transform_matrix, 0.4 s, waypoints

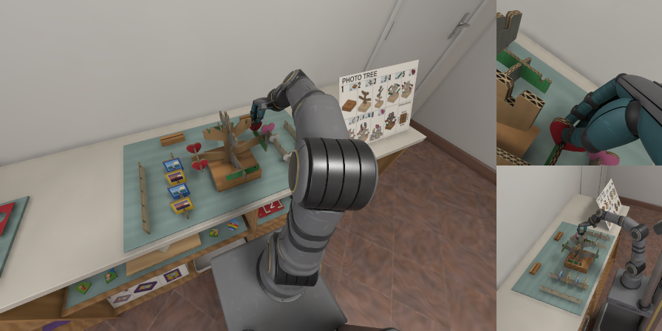R 486 -101 173, 5 26 -96, 100 0 6, 2, tips 13 32 104, 18 47 106, 3 47 105. Base. Head -23 51. Camera 9 128 577, 58 -25 -78, -39 -92 0
matrix: -0.018 0.998 0.052 0.486 0.966 0.003 0.260 -0.101 0.259 0.055 -0.964 0.173; gripper: 0.002; thumb: 0.013 0.032 0.104; index: 0.018 0.047 0.106; middle: 0.003 0.047 0.105
base: 0.000 0.000 0.000
head: -0.405 0.888

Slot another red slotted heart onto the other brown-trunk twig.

matrix: -0.017 0.999 0.052 0.486 0.966 0.003 0.260 -0.102 0.260 0.054 -0.964 0.161; gripper: 0.000; thumb: 0.013 0.038 0.103; index: 0.018 0.044 0.104; middle: 0.003 0.045 0.104
head: -0.403 0.887
